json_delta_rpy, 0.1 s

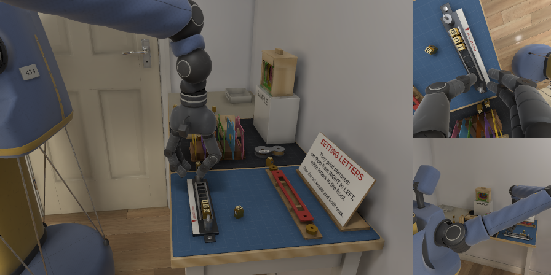R 709 -327 83, -3 5 -100, -97 24 4, 22, tips 0 -23 176, 15 21 178, -15 22 178. Base. Camera 792 -1012 481, -6 91 -41, 100 7 0

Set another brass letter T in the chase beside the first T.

{"arm": {"position": {"x": -14.3, "y": 22.0, "z": 2.6}, "rotation": {"roll": -0.1, "pitch": -0.1, "yaw": 2.0}}}
